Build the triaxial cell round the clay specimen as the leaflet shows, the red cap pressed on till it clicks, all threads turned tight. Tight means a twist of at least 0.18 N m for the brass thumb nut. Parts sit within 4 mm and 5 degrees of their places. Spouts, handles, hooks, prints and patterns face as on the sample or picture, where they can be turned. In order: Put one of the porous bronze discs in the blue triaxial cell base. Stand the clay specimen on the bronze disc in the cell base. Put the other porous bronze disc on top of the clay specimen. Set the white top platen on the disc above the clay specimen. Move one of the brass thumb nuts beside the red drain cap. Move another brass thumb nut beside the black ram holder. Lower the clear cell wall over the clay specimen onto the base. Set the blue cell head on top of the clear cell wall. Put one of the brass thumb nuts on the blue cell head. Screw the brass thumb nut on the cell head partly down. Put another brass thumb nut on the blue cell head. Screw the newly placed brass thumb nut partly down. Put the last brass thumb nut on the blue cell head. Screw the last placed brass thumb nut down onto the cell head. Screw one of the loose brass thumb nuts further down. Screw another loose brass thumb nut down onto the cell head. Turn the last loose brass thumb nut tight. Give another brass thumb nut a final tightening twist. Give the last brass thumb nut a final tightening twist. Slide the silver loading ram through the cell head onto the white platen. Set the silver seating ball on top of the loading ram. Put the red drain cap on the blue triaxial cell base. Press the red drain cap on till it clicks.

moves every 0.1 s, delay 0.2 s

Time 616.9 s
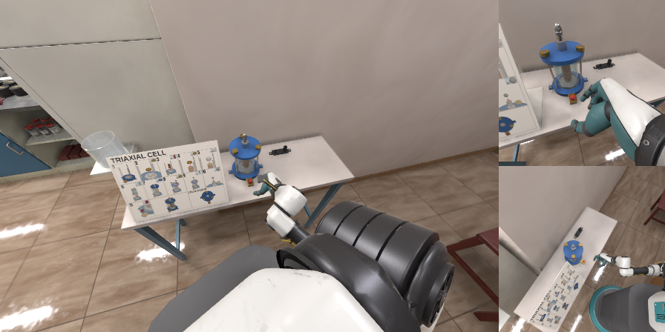C550 R509647345444581519533500595028t515517624i515577626m506543574r490540566l479539560e575622248 E465550

R498499500
hold
hold
R498500500
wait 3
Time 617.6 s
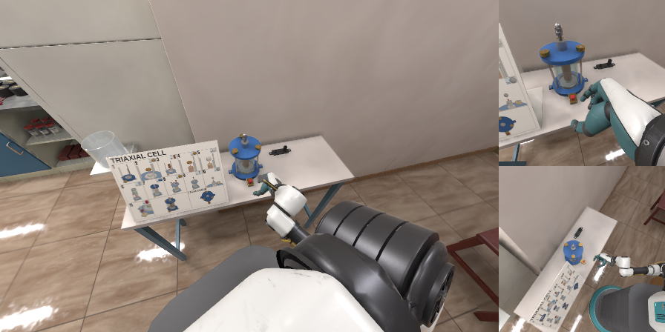C550 R509647345444581519532500595028t515517624i515577626m506543574r490540566l479539560e575622248 E465550

hold
hold
hold
hold
